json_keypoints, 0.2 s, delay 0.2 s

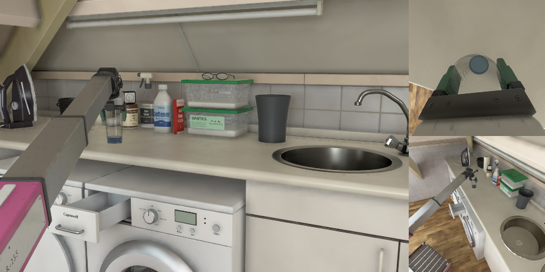R 1238 -121 1069, 45 -5 -89, -9 -100 1, 74. Camera -503 -307 1281, 98 -10 -17, -10 -99 0
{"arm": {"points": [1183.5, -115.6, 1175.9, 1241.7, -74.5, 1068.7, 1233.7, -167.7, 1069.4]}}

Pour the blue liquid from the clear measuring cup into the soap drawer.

{"arm": {"points": [1182.5, -115.8, 1185.3, 1240.6, -77.7, 1078.1, 1233.1, -164.8, 1078.8]}}
